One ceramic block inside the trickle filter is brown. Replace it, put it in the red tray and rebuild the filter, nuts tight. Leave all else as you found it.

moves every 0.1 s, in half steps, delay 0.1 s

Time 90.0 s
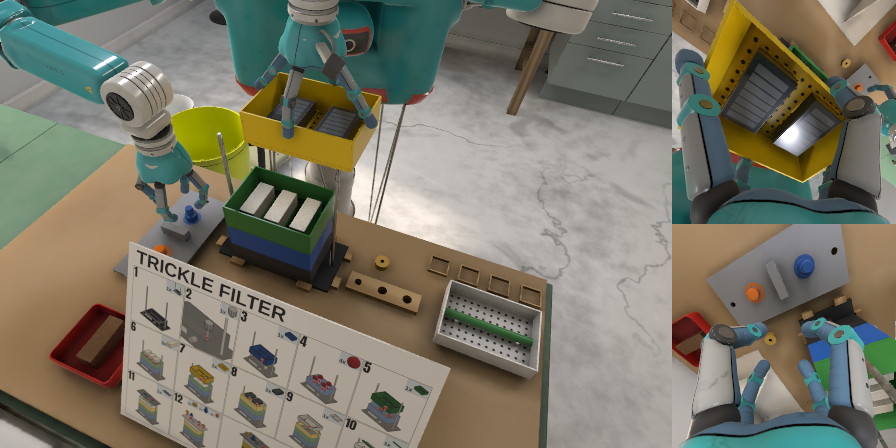C549 R434638376500600500600500507053t500467623i534500623m500533623r466500623e372569411 L490584376500600500453500412114t500563624i593500612m500436624r410500614e560540381

R457572536500454500500 L456562505
R470552525499466502500 L482578502
R481534517499478502500 L497582501
R488516509500488500500 L501582503
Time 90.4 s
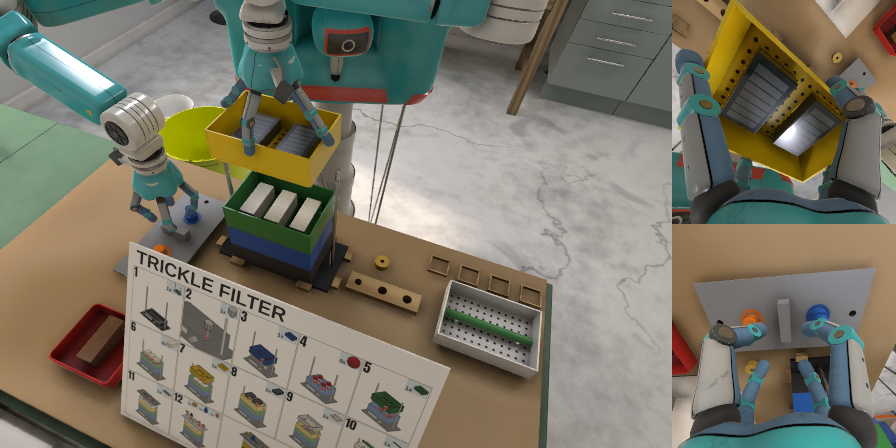C549 R426652382500600500593500536053t500467623i534500623m500533623r466500623e368572417 L482598377500600500453500412114t500563624i593500612m500436624r410500614e555548380

L501578503
L499562502
L501540503
L499516502
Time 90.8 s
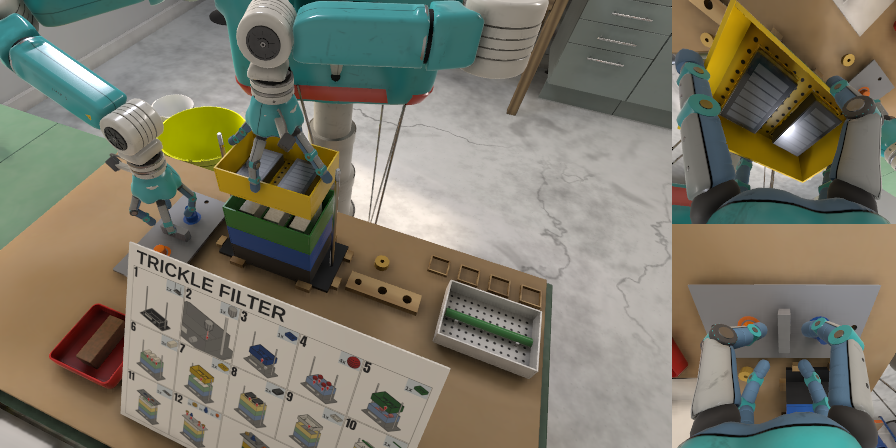C549 R425654383500600500592500539053t500467623i534500623m500533623r466500623e368572418 L482614377500600500453500412114t500563624i593500612m500436624r410500614e555556379

L501502503
hold
hold
L500506500
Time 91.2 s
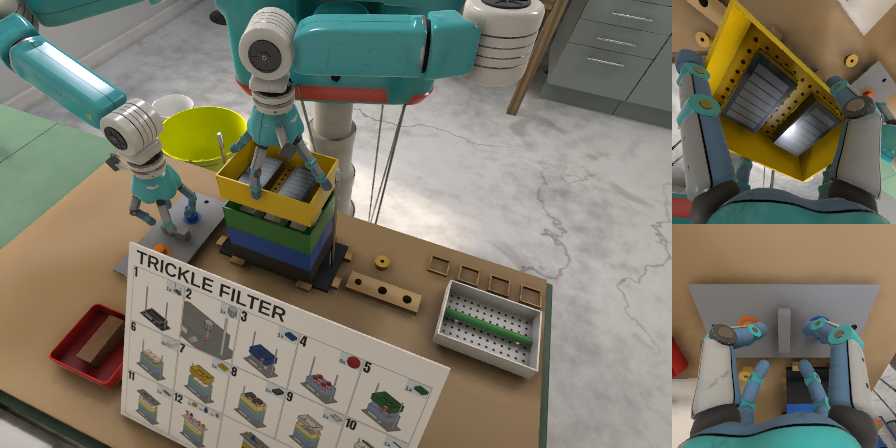C549 R425654383500600500592500539053t500467623i534500623m500533623r466500623e368572418 L482616377500600500453500412114t500563624i593500612m500436624r410500614e555557379

L500516500
L502518501
L501512503
L501510503
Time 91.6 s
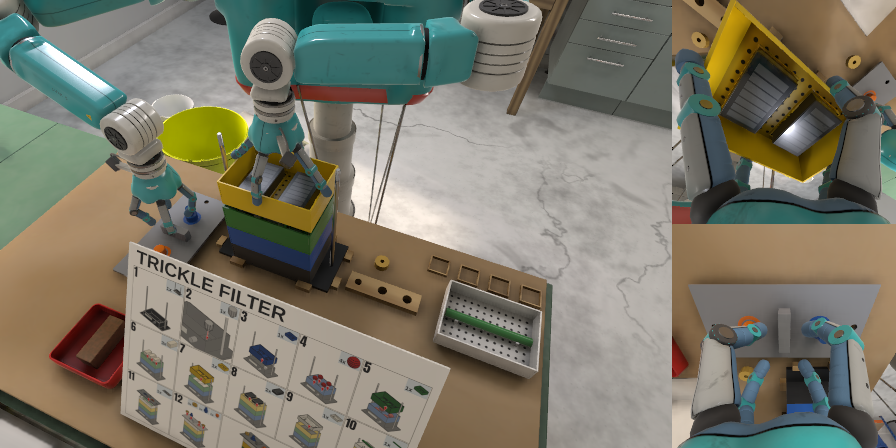C549 R425654383500600500592500539053t500467623i534500623m500533623r466500623e368572418 L482619377500600500453500412114t500563624i593500612m500436624r410500614e555558379

L499508502
L499504502
hold
hold
